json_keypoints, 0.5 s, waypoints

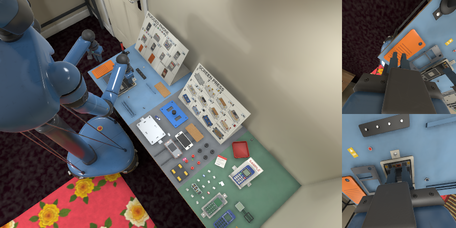R 446 42 36, 1 0 -100, 0 -100 0, 18. L 366 275 90, 0 0 -100, 57 -82 0, 12. Base. Camera 147 -804 1407, 25 32 -92, 79 -61 0
{"right": {"points": [445.0, 41.9, 155.7, 445.5, 60.3, 35.6, 445.7, 22.8, 35.8]}, "left": {"points": [365.7, 275.1, 210.1, 375.0, 261.9, 90.2, 356.9, 287.8, 90.1]}, "base": [0.0, 0.0, 0.000]}

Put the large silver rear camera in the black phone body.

{"right": {"points": [409.6, -3.3, 175.4, 401.6, 12.2, 55.5, 418.2, -18.1, 55.4]}, "left": {"points": [365.9, 274.3, 210.4, 375.0, 261.2, 90.4, 357.0, 287.2, 90.4]}, "base": [-0.1, 0.0, 0.000]}
